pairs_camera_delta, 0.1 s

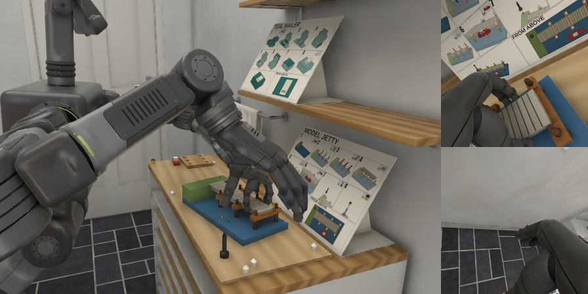R 65 91 563, 0 96 28, 97 7 -24, 96, tips 15 -12 123, 21 106 124, 4 106 125, -13 107 122, -28 104 102. L 112 177 1079, -2 96 28, -83 15 -54, 53, tips 15 -11 124, 24 -78 125, 6 -78 125, -10 -43 56, -22 -42 51. Base. Camera 1295, 0 -96 -27

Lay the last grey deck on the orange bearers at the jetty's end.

R: position x=+0 y=+0 z=+0 rotation rx=+0.0 ry=+0.0 rz=-0.1 | L: position x=+0 y=-1 z=+0 grip=-15 thumb thumb_x=+0 thumb_y=-5 thumb_z=+0 index index_x=+0 index_y=+2 index_z=+0 middle middle_x=+0 middle_y=+2 middle_z=+0 ring ring_x=+0 ring_y=+0 ring_z=+0 little little_x=+0 little_y=+0 little_z=+0 | base forward=+0 left=+0 turn_left=+0.0
